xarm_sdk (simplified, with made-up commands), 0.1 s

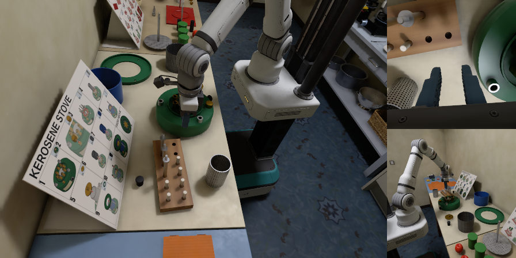R 507 309 147, -1 0 -100, -14 -99 0, 26. Base. Camera 683 846 722, -25 -63 -73, -96 23 13
arm.set_servo_cartesian([506.6, 309.1, 147.4, 179.9, 0.4, -8.3])
arm.set_gripper_position(201)
base.move(0.0, 0.0, 0.0)

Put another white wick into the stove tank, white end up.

arm.set_servo_cartesian([525.7, 362.4, 132.4, 180.4, 0.1, -5.6])
